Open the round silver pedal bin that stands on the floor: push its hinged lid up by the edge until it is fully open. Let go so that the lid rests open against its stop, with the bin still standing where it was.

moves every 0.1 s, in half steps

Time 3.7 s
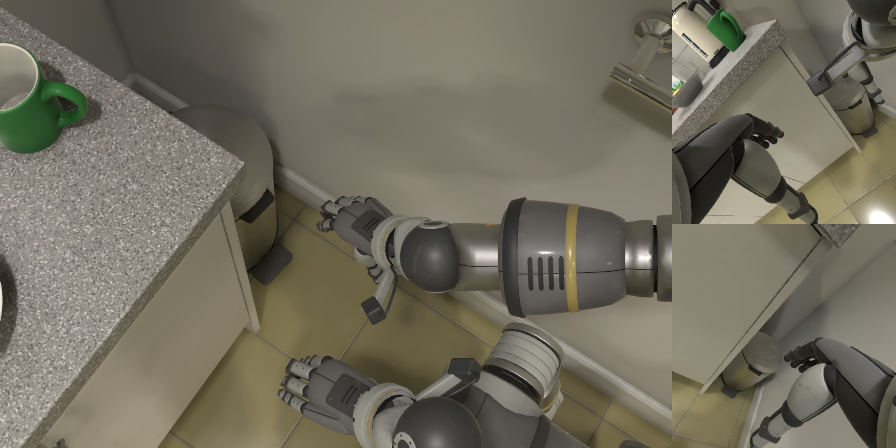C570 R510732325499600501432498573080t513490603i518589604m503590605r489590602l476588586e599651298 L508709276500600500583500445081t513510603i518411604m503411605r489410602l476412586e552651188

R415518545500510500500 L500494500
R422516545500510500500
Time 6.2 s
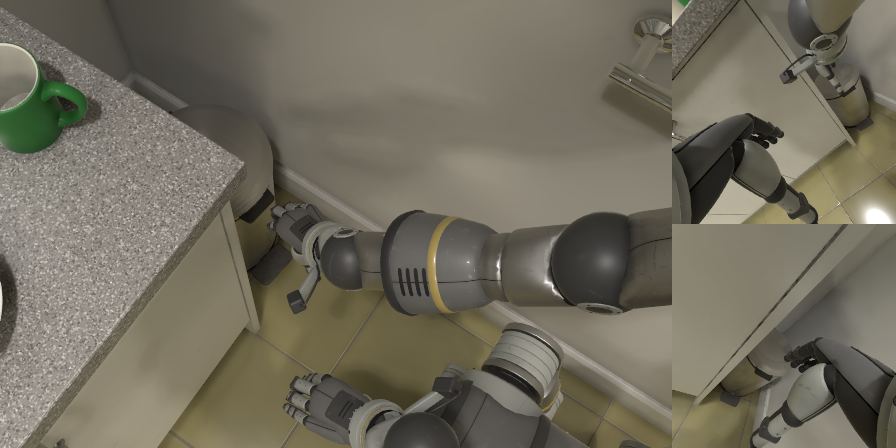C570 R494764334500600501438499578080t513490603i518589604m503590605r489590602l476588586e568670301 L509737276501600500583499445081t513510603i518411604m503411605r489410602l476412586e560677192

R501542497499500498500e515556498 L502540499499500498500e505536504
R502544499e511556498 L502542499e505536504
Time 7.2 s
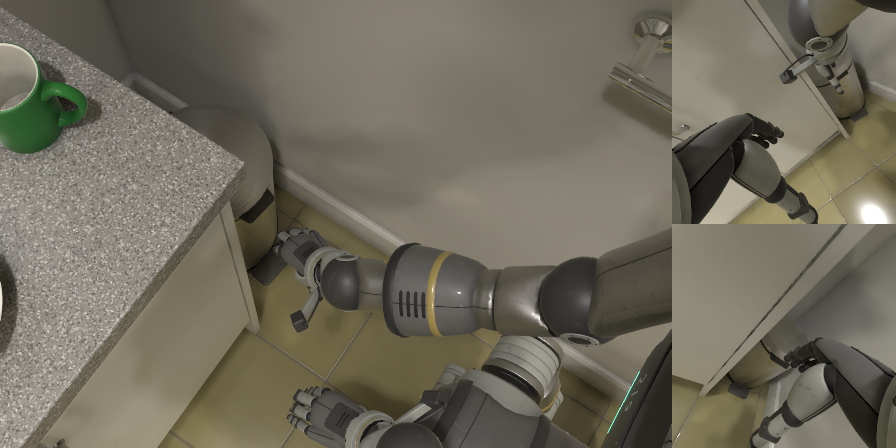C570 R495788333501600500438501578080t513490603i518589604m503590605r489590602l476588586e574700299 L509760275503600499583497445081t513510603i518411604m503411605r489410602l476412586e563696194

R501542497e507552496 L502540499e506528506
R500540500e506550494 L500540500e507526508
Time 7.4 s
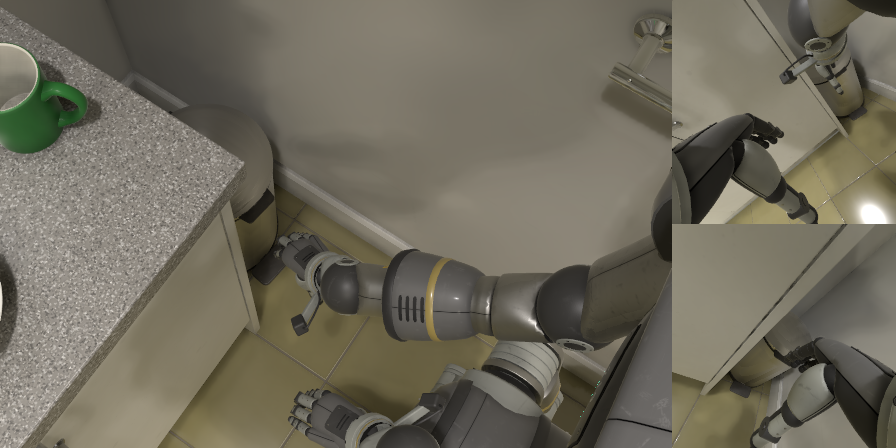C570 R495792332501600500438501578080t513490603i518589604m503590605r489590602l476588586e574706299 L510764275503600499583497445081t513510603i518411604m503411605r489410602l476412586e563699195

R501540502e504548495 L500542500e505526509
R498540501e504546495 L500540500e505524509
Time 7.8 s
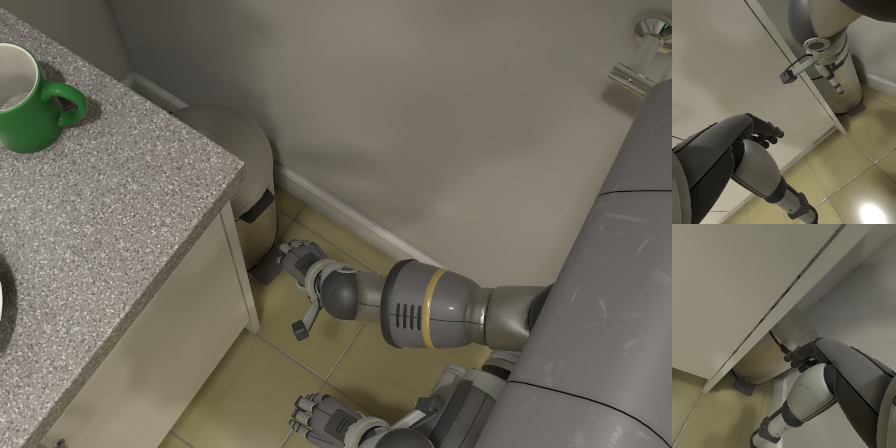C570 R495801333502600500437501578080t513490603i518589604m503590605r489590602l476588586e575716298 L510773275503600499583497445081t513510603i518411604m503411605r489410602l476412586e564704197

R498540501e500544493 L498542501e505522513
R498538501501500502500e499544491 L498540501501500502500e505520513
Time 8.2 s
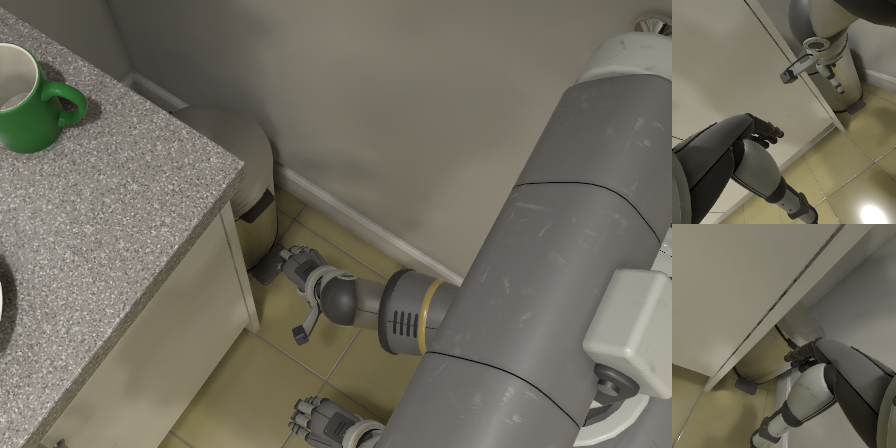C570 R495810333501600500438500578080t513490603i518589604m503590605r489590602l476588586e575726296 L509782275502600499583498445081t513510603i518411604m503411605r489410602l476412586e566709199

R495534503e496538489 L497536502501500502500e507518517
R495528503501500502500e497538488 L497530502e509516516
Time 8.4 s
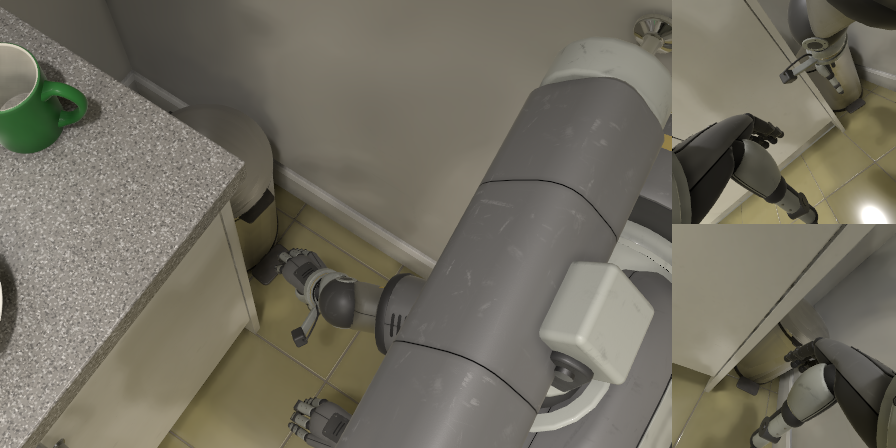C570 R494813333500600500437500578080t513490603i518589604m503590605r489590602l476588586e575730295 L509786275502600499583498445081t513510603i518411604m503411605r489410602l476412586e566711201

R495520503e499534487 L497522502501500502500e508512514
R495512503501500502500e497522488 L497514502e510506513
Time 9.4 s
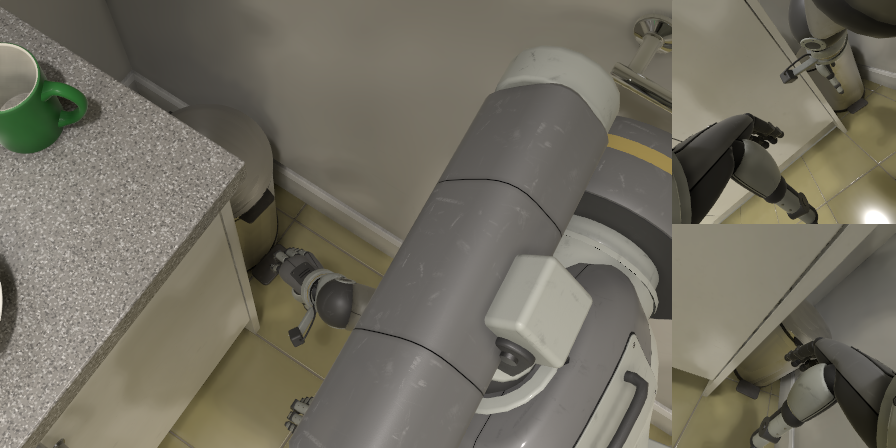C570 R493816334499600501437498578080t513490603i518592603m503596604r489597600l475590584e574735292 L508789276500600500583500445081t513510603i518411604m503411605r489410602l476412586e568712204

Ri502508496m500519493r497517491l495505496
Ri502508496m500518490r498516489l496505496
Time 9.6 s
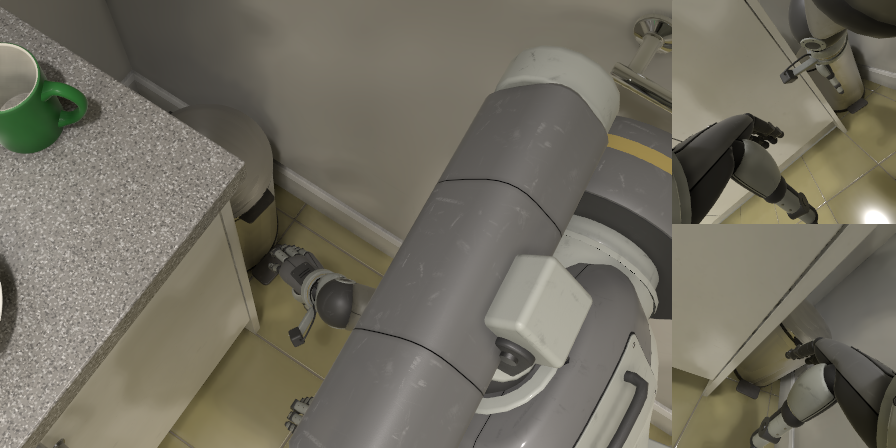C570 R493816334499600501438498578080t513490603i519594602m503609599r487608594l473591584e574735292 L508789276500600500583500445081t513510603i518411604m503411605r489410602l476412586e568712204

Rm500514492r498515487
Ri501507496m500511493l498505496
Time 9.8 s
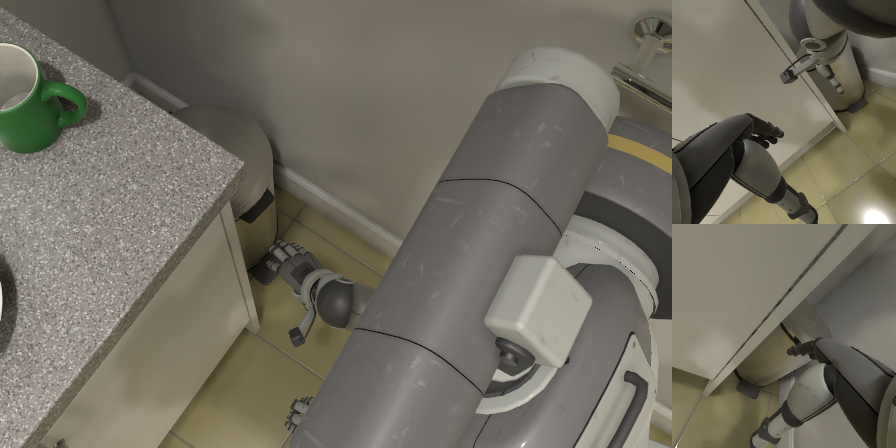C570 R493816334499600501438498578080t513489603i520600599m503618593r486618586l471595581e574735292 L508789276500600500583500445081t513510603i518411604m503411605r489410602l476412586e568712204

Ri501507495m501507495r499506493l498505495
Ri501507495m501506496l498505495
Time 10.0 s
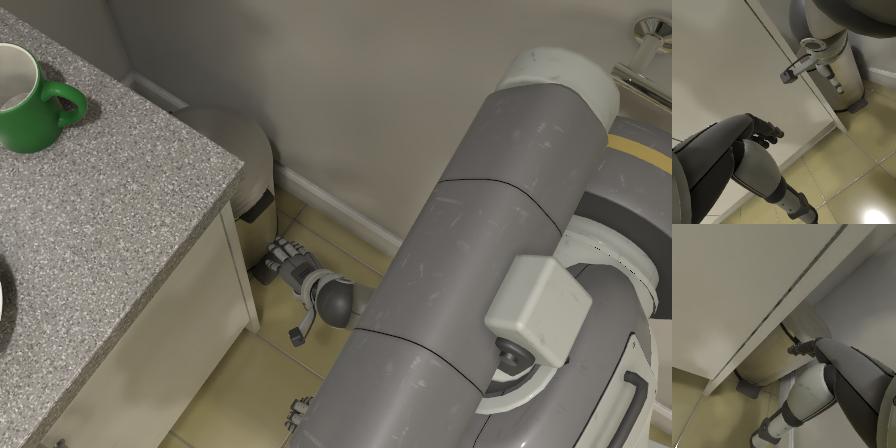C570 R493816334499600501437498578080t513489603i520602598m504622591r485621582l470597579e574735292 L508789276500600500583500445081t513510603i518411604m503411605r489410602l476412586e568712204

Ri501507495m500505496r500501499l498505495
Ri501507495m500504497
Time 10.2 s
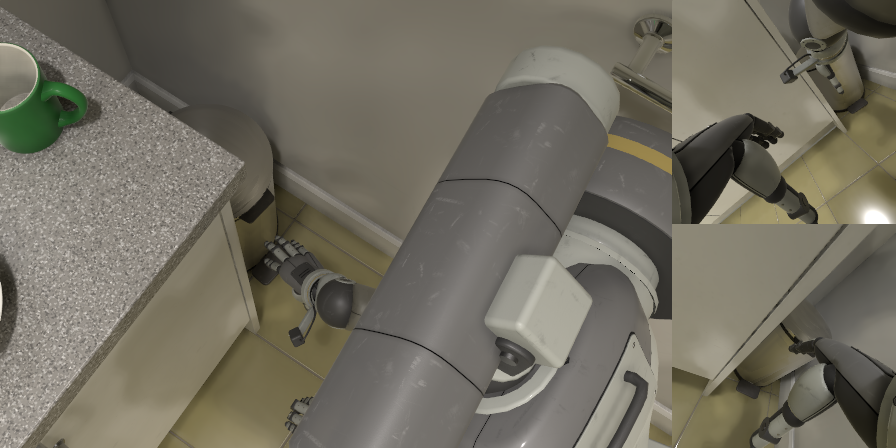C570 R493816334499600501437498578080t513489603i521604597m504626588r485621581l469599577e574735292 L508789276500600500583500445081t513510603i518411604m503411605r489410602l476412586e568712204

Ri501507495m500503497l499504495
Ri501507495m500503498l499504495
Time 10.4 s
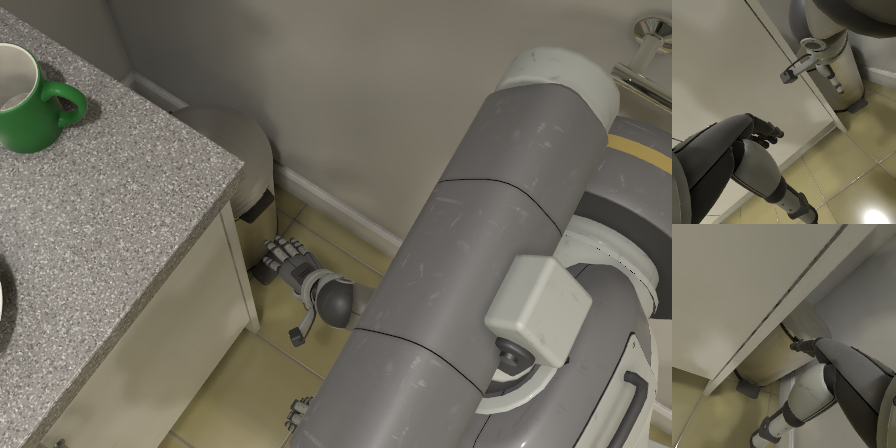C570 R493816334499600501437498578080t513489603i521608594m504628587r485622582l469601575e574735292 L508789276500600500583500445081t513510603i518411604m503411605r489410602l476412586e568712204

R499502503i500506494
R495516524i500506494l499504495e493508536
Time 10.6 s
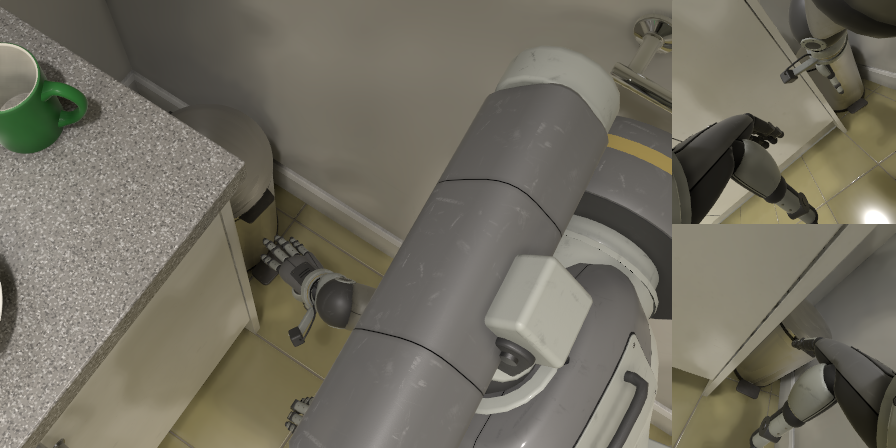C570 R493817335499600501438498578080t513489603i521611591m504629585r485622582l469602573e574735292 L508789276500600500583500445081t513510603i518411604m503411605r489410602l476412586e568712204

R490532545i500506494l499503496e487512573
R490548554i501506494e479512587
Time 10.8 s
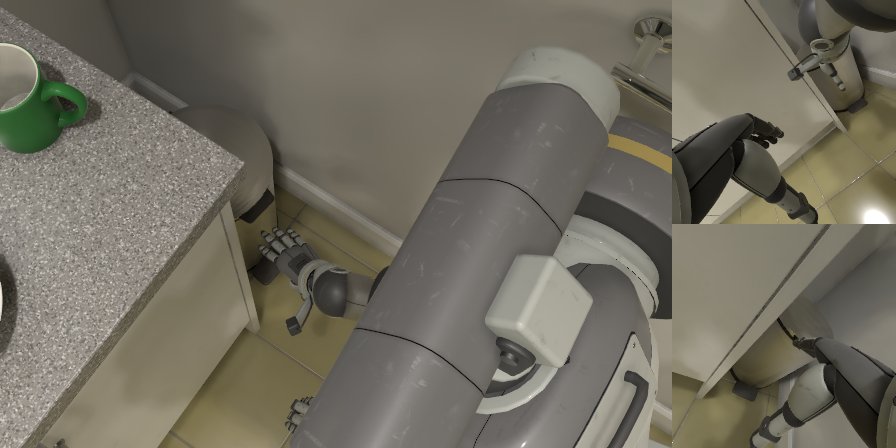C570 R491821341499600501437498578080t513489603i521613590m504629586r485622582l468604572e572736300 L508789276500600500583500445081t513510603i518411604m503411605r489410602l476412586e568712204

R495560551i501506494m500500499e467508579
R500566548i501506494e455502558
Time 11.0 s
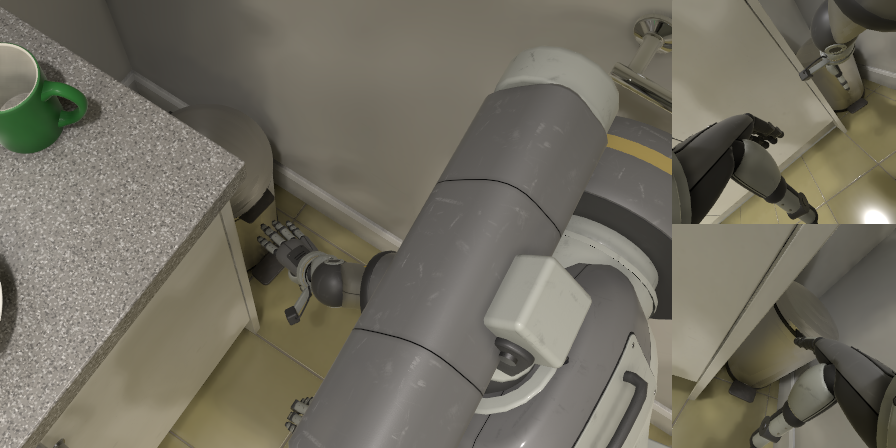C570 R491828346499600501438498578080t513489603i522616587m504628587r485622582l468604572e569737308 L508789276500600500583500445081t513510603i518411604m503411605r489410602l476412586e568712204

R501562541i501506494e444498539
R502556531503500501500i501505494m500503496e437494530
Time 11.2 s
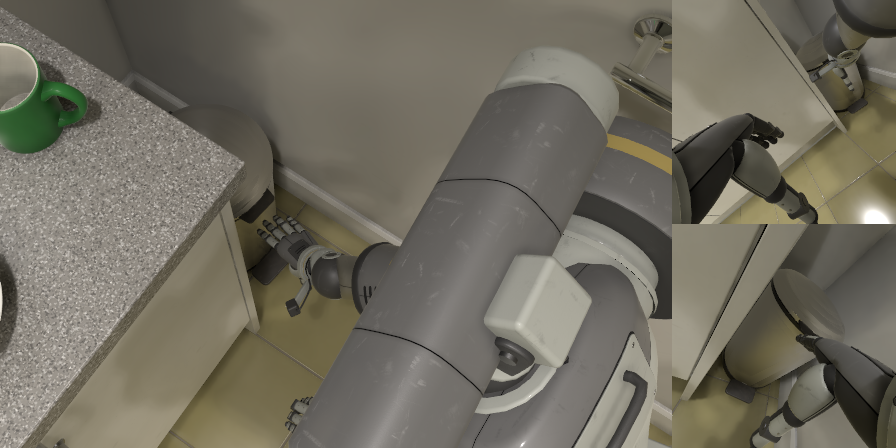C570 R491834350499600502438498578080t513489603i522619584m504627588r485622582l468604572e562737313 L508789276500600500583500445081t513510603i518411604m503411605r489410602l476412586e568712204

R499550526e432490530
R495540524500500500500i500502497
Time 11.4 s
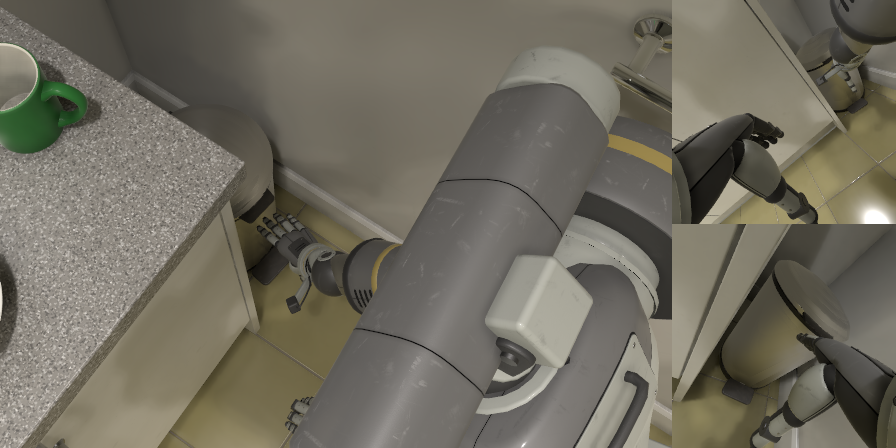C570 R491839353498600503437497578080t513489603i523620582m504628586r485622582l468604571e555736316 L508789276500600500583500445081t513510603i518411604m503411605r489410602l476412586e568712204

R491526524
R491500519
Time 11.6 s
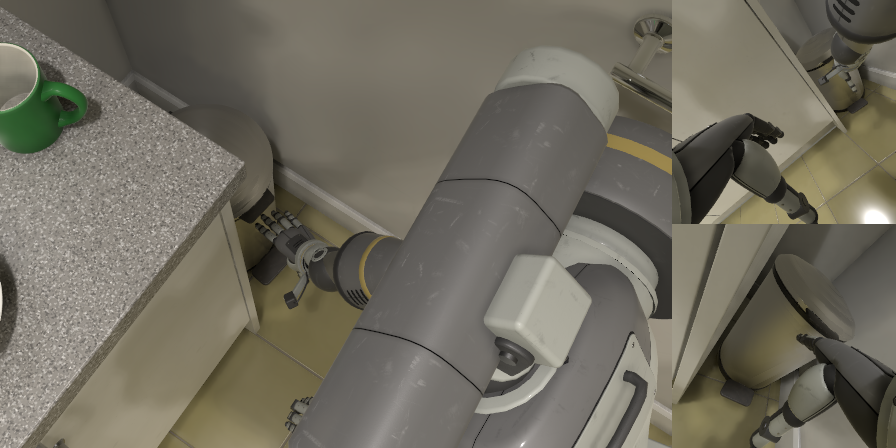C570 R489841356498600502437497578080t513489603i522620583m504629586r485622582l468604571e548734320 L508789276500600500583500445081t513510603i518411604m503411605r489410602l476412586e568712204

R492478514i500502497
R497466506
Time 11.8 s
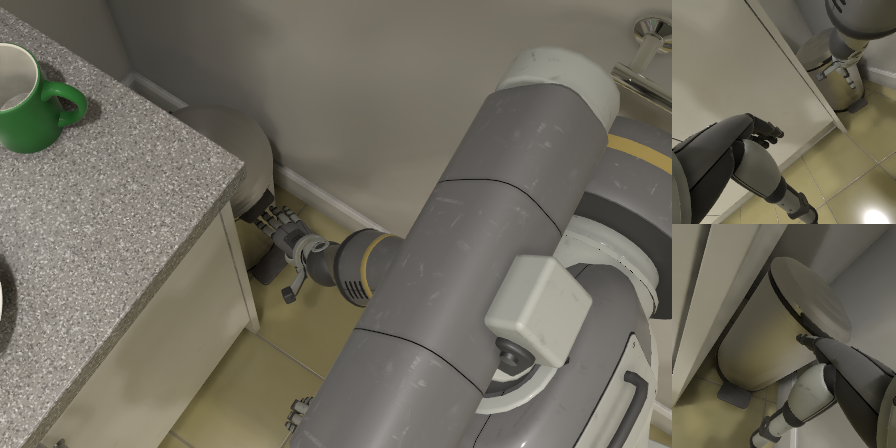C570 R488838357498600502438497578080t513489603i522619583m504629586r485622582l468604571e550735319 L508789276500600500583500445081t513510603i518411604m503411605r489410602l476412586e568712204

R498458504m500502498
R501450502m500503496
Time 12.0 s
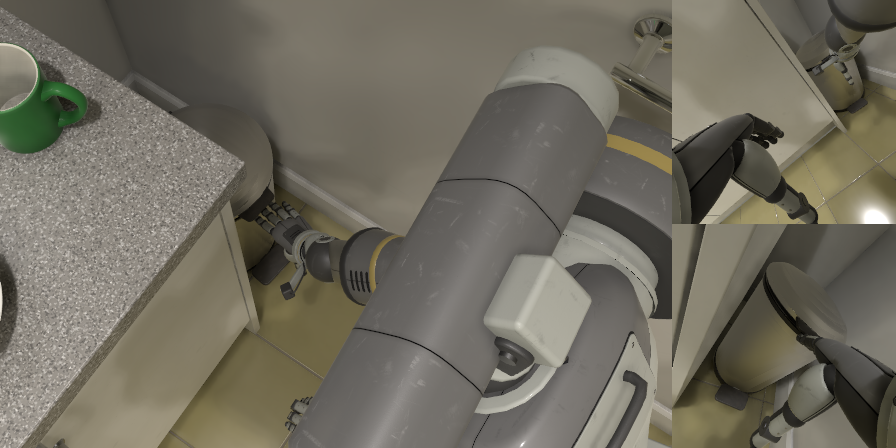C570 R489834357499600502438498578080t513489603i522619583m504628587r485622582l468604571e555736317 L508789276500600500583500445081t513510603i518411604m503411605r489410602l476412586e568712204

R497438502m500505492
R492424510502498503500m500505492
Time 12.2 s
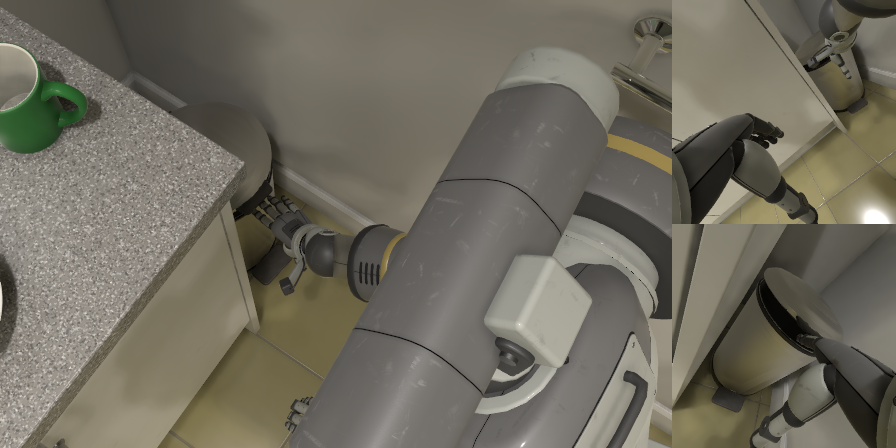C570 R488826358498600502438497578080t513489603i522619583m503630584r485622582l468604571e562737316 L508789276500600500583500445081t513510603i518411604m503411605r489410602l476412586e568712204

R483414515502496508500m500505492e560498527
R475406524506496515500m500502496e552496541
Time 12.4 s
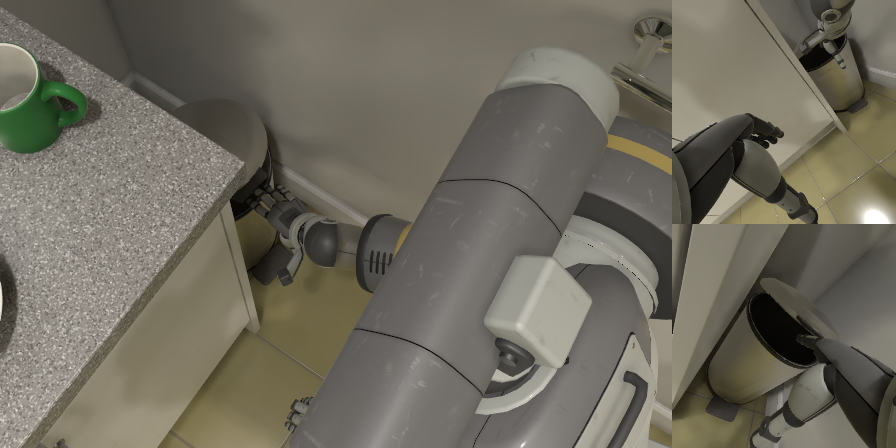C570 R486817360495600504436494577080t513489603i522620583m503632581r485622582l468604571e568737318 L508789276500600500583500445081t513510603i518411604m503411605r489410602l476412586e568712204

R465404532507494519500m500499501
R458408539510492524500m500496506
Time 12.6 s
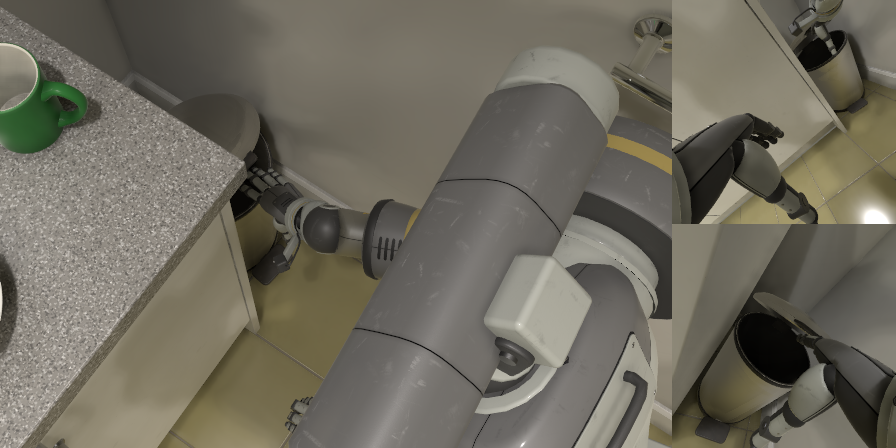C570 R481806363487599506435487575080t513489603i522620583m503630582r485622582l468604571e573736322 L508789276500600500583500445081t513510603i518411604m503411605r489410602l476412586e568712204

R451414547512490528500m501495508
R445424553511488531500m502495507
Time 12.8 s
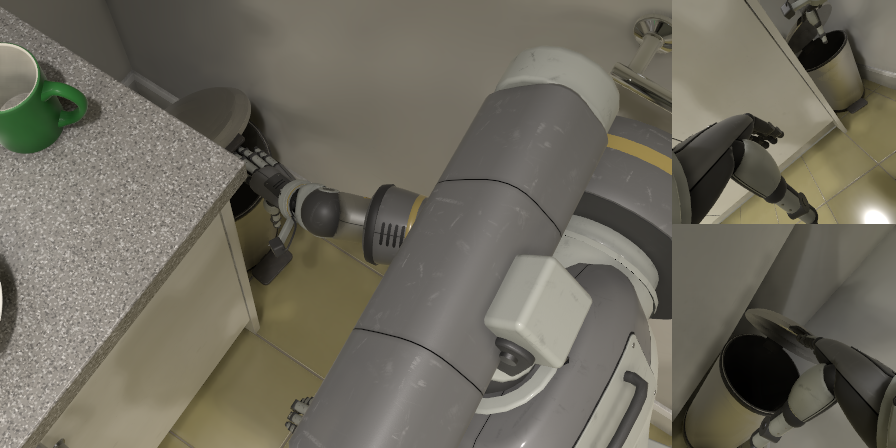C570 R475797369476597509435477572080t513489603i522620583m503627589r485622582l468604571e574736325 L508789276500600500583500445081t513510603i518411604m503411605r489410602l476412586e568712204

R437430558511488531500m502495506
R434444562510488529500m502500500
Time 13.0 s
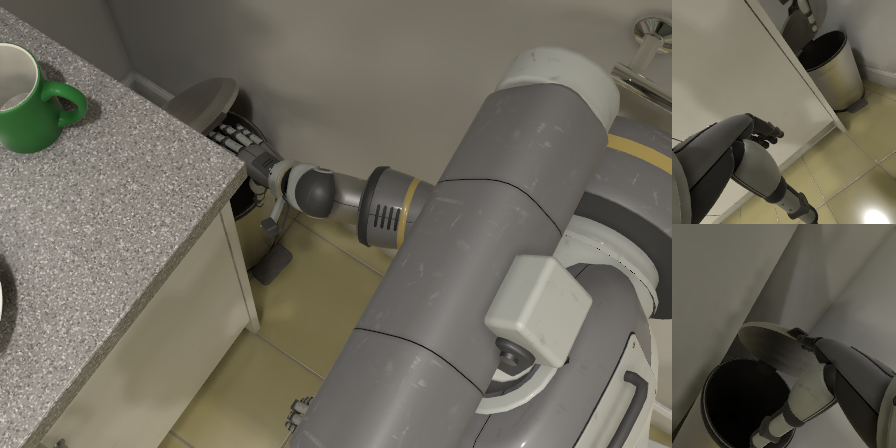C570 R468790375464593512435466568080t513489603i522619583m504624592r485622582l468604571e572735330 L508789276500600500583500445081t513510603i518411604m503411605r489410602l476412586e568712204

R430452566509488527500i501505494m502505494
R427462570507488524500m501506493
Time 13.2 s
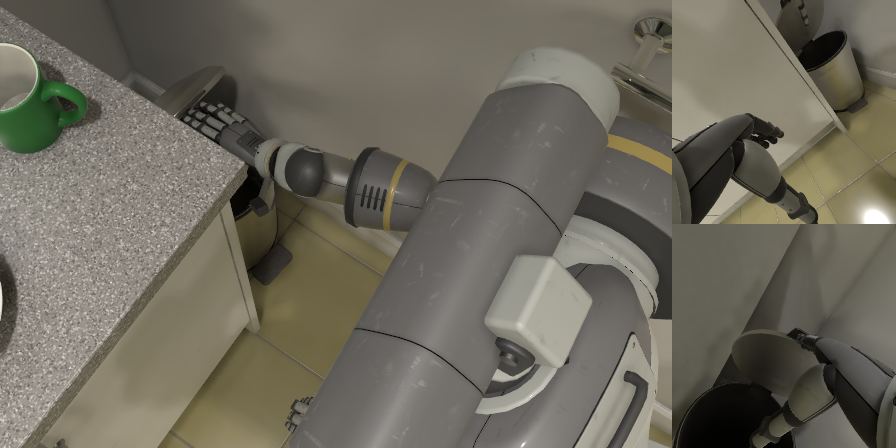C570 R460785382455588512435458564080t513489603i523621581m505625590r485622582l468604571e567734334 L508789276500600500583500445081t513510603i518411604m503411605r489410602l476412586e568712204

R425468569506488522500i500502497m499506493
R428476563506492518500i500499500m498505492
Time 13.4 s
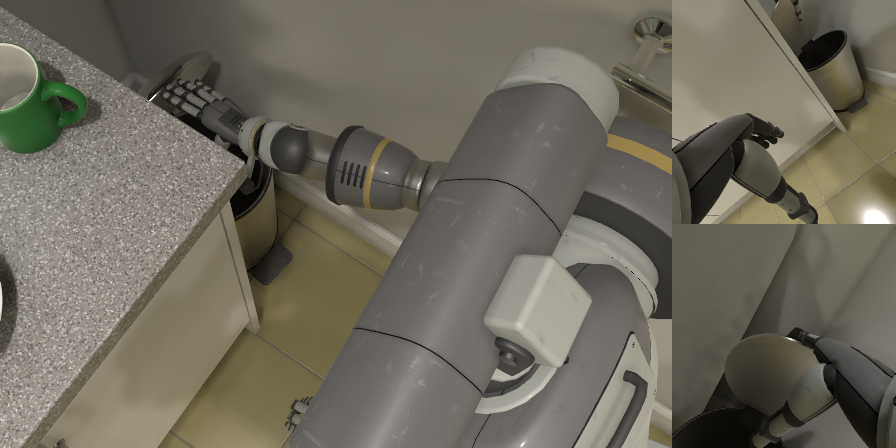C570 R451781390447584512436451560080t513489603i523622580m505629586r485622582l468604571e559731340 L508789276500600500583500445081t513510603i518411604m503411605r489410602l476412586e568712204

R434484557504494511500m496505492
R443490549502496508500m496504493
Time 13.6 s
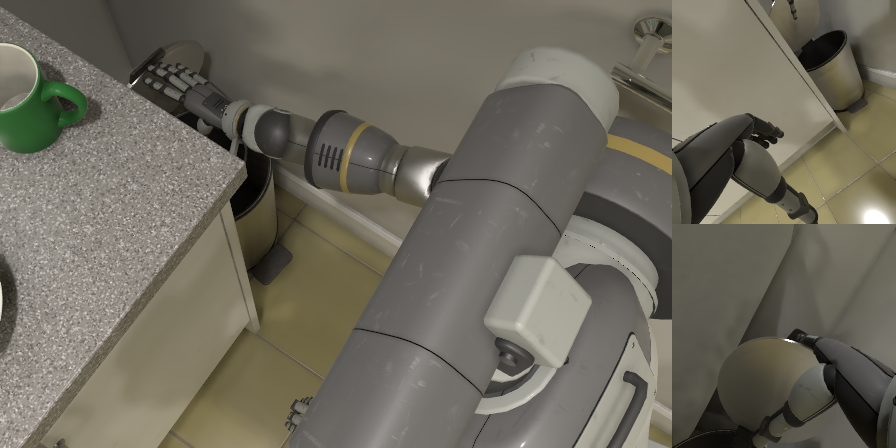C570 R444780396444582512437448558080t513489603i522620583m503631581r485622582l468604571e550728344 L508789276500600500583500445081t513510603i518411604m503411605r489410602l476412586e568712204

R453492542500498504500i500502497m497502497
R461496532m500499503
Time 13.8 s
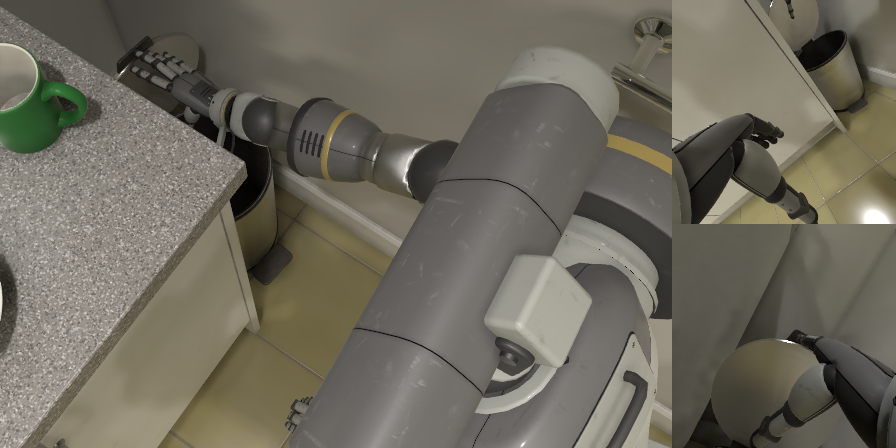C570 R439779400443581512437447558080t513489603i522620583m501633579r485622582l468604571e542725347 L508789276500600500583500445081t513510603i518411604m503411605r489410602l476412586e568712204

R468498528501500502500m502497506
R477502520m503496506
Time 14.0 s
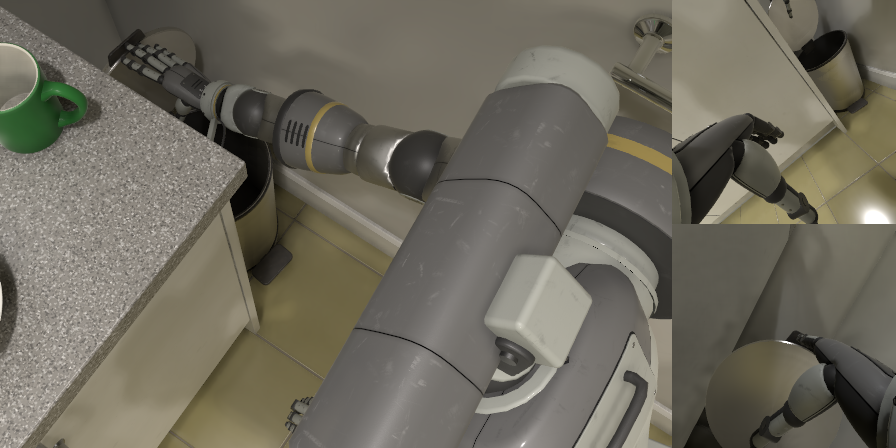C570 R436779402442581512438447558080t513489603i522620583m502631583r485622582l468604571e536721348 L508789276500600500583500445081t513510603i518411604m503411605r489410602l476412586e568712204

R483502515
R491500508
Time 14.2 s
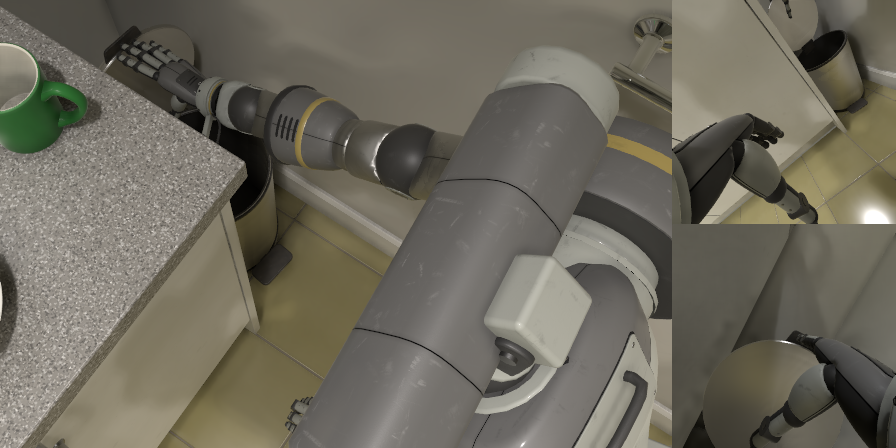C570 R434779404442581512438447558080t513489603i522620583m503629586r485622582l468604571e531718349 L508789276500600500583500445081t513510603i518411604m503411605r489410602l476412586e568712204

R497500502
hold
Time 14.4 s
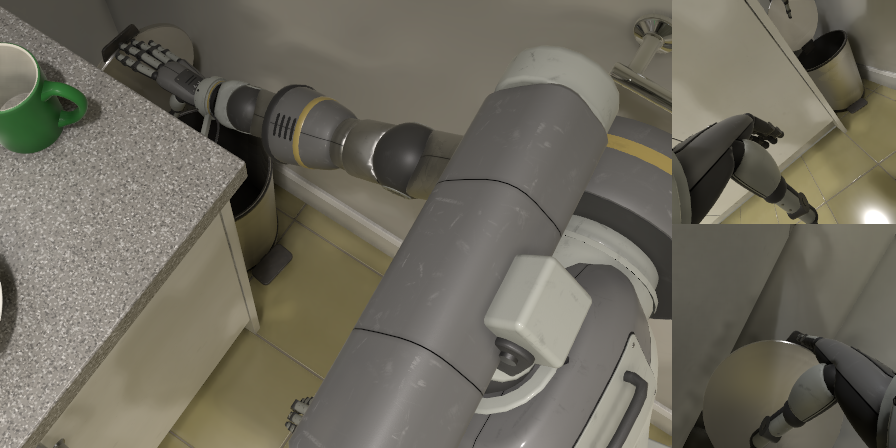C570 R434779404442581512438447558080t513489603i522620583m504628586r485622582l468604571e530718349 L508789276500600500583500445081t513510603i518411604m503411605r489410602l476412586e568712204

hold
R519500484
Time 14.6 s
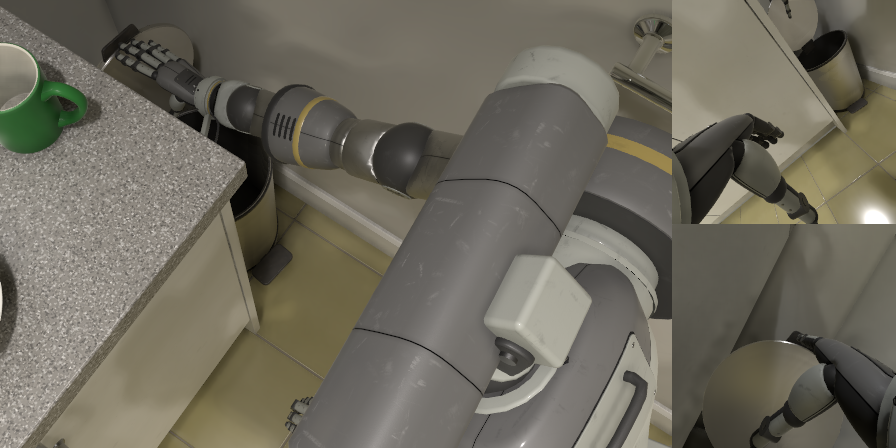C570 R434779403442581512438447558080t513489603i522620582m504628586r485622582l468604571e530718349 L508789276500600500583500445081t513510603i518411604m503411605r489410602l476412586e568712204

R541500467
R560502451
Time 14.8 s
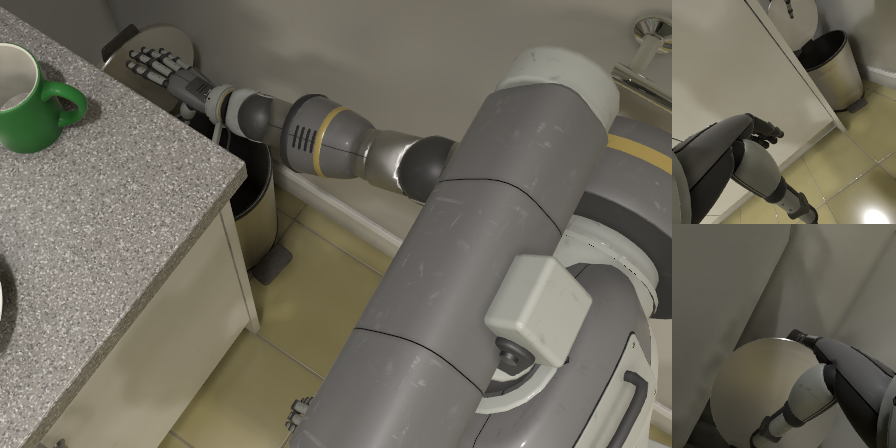C570 R440779399442581512438447558080t513489603i522620582m504628586r485622582l468604571e539723347 L508789276500600500583500445081t513510603i518411604m503411605r489410602l476412586e568712204

R566498443
R572500437
